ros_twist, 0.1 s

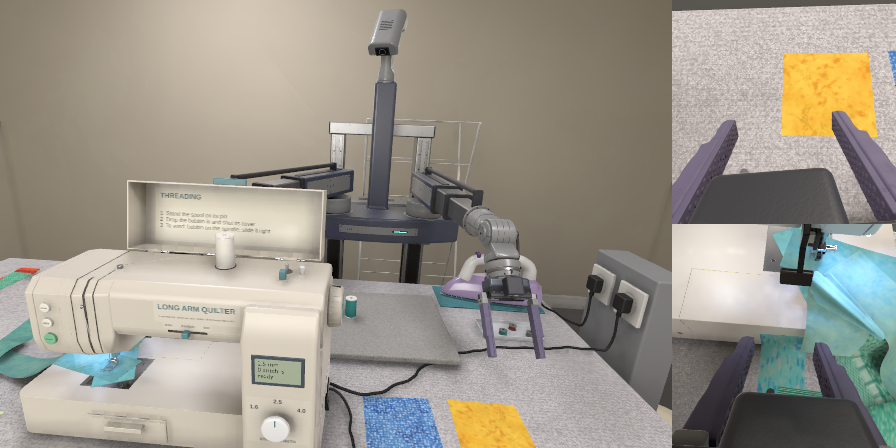R 757 -467 867, 66 0 -75, -1 -100 0, 50. L 809 235 859, 62 5 -79, 9 -100 0, 80. Camera 1453 -75 1262, -96 -6 -26, -7 100 4

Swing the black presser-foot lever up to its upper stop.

right_twist: {linear: {x: 0.166, y: -0.020, z: -0.008}, angular: {x: 0.00, y: 0.00, z: 0.00}}
right_gripper: {position: 0.050}
left_twist: {linear: {x: 0.000, y: 0.000, z: 0.000}, angular: {x: 0.00, y: 0.00, z: 0.00}}
left_gripper: {position: 0.080}
